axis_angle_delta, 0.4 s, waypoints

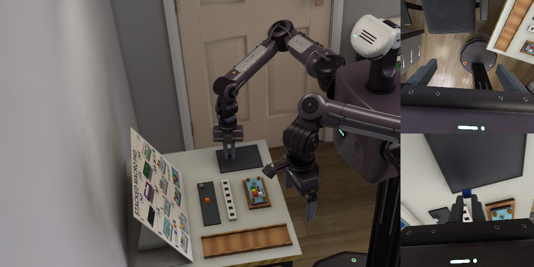R 376 -418 74, 7 16 -99, -91 40 0, 14. L 402 192 443, 0 0 -100, 0 -100 0, 110. Base. Camera 877 1077 1532, -20 -74 -65, -94 33 -9

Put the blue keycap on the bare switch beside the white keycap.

right position: -2.8 12.8 -0.1; rotation: 0.02 0.00 1.00 7.9; gripper: 1.4
left position: 0.1 0.0 0.0; rotation: -0.45 0.89 -0.09 0.1
base: 0.0 0.0 0.0
